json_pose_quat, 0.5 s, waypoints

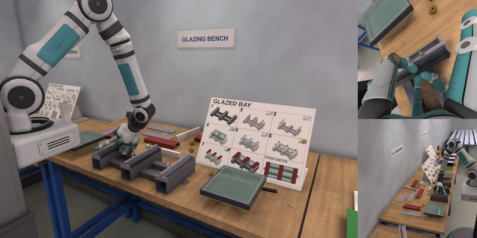R 423 -9 62, 3 67 -74, 1 -74 -67, 11, tips 0 -12 131, 111 -36 130, 8 12 132, -8 12 132, -108 -35 134. Base. Camera -314 -810 512, 80 52 -30, 54 -84 -2
{"arm": {"position": [0.423, -0.009, 0.062], "rotation": [0.358, -0.933, 0.000, -0.017], "gripper": 0.011, "thumb": [0.000, -0.012, 0.131], "index": [0.111, -0.036, 0.130], "middle": [0.008, 0.012, 0.132], "ring": [-0.008, 0.012, 0.132], "little": [-0.108, -0.035, 0.134]}, "base": [0.000, 0.000, 0.000]}

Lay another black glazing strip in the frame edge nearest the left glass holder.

{"arm": {"position": [0.422, -0.009, 0.057], "rotation": [0.359, -0.933, 0.008, 0.003], "gripper": 0.000, "thumb": [0.000, -0.009, 0.128], "middle": [0.006, 0.009, 0.130], "ring": [-0.006, 0.009, 0.130], "little": [-0.110, -0.036, 0.131]}}
